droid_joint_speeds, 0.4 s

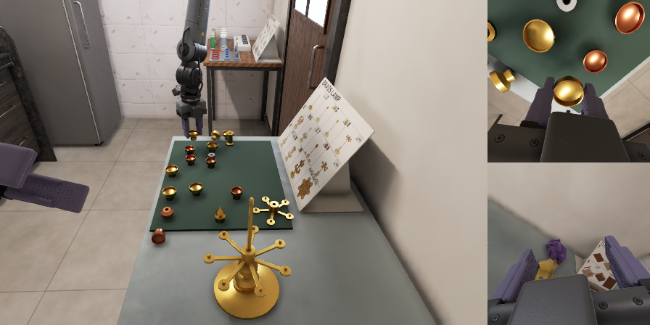R joints -38 12 3 134 -22 -11 -40, 398 -170 430, 89 42 -17, 38 -48 79, 94. L joints -9 76 -88 93 7 -17 62, -7 491 74, 0 0 -100, -43 -90 0, 39. Torso joints 725. Base. Camera 651 -263 597, -42 72 -55, 85 52 3

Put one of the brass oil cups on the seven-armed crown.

[0.00, 0.00, 0.00, 0.00, 0.00, 0.00, 0.00, 0.00, 0.27, 0.03, 0.23, 0.47, -0.53, -0.44, 0.15, 0.69, 0.000, 0.000, 0.000, 0.000]
